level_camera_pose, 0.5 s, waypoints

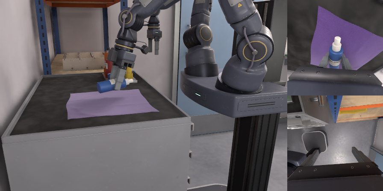R 55 163 1400, 0 100 0, -26 0 97, 110. L -100 209 814, -27 96 -12, 50 3 -86, 37. Base. Camera 1216, 0 29 96, 100 0 0
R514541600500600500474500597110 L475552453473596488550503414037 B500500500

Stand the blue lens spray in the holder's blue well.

L475533459495599513563513424029
